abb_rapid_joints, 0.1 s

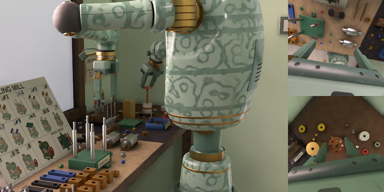R joints 13 77 -32 114 61 -76 -85, 421 -480 159, 41 -27 -87, -53 -85 1, 48. L joints 92 35 -102 124 109 -96 120, 346 118 220, 1 1 -100, 2 -100 -1, 110. Torso joints 411. Base. Camera -319 1424 491, 36 -91 -19, -93 -37 1
T_ROB_R: MoveAbsJ [13.4,77.1,-31.7,113.6,61.2,-76.4,-85.5], vmax, fine, tool0;
T_ROB_R: g_MoveTo 48.2;
T_ROB_L: MoveAbsJ [91.6,35.4,-102.3,124.4,109.3,-96.3,120.3], vmax, fine, tool0;
T_ROB_L: g_MoveTo 110.0;
Set_torso [411.0];
Set_base [0.0,0.0,0.0];

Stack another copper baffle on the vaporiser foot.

T_ROB_R: MoveAbsJ [12.4,74.8,-32.7,111.5,57.7,-74.5,-85.9], vmax, fine, tool0;
T_ROB_R: g_MoveTo 42.1;
Set_base [0.0,0.1,0.0];
